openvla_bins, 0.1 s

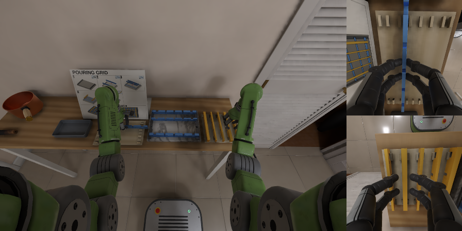R 329 54 772, 1 59 81, -100 -1 1, 22, tips 18 -19 146, 18 19 146, -18 19 146, -18 -19 147. L -292 61 800, -1 59 80, -1 80 -59, 1, tips 19 8 145, 18 -9 146, -18 -9 146, -18 8 146. Base. Camera 720, 0 -60 -80

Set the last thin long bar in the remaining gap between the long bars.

128 128 128 128 128 128 45 128 128 128 128 128 128 128 128 128 128 128 128 136 124 122 128 128 128 0 128 128 128 128 128 128 128 128 128 128 128 128 128 128 128
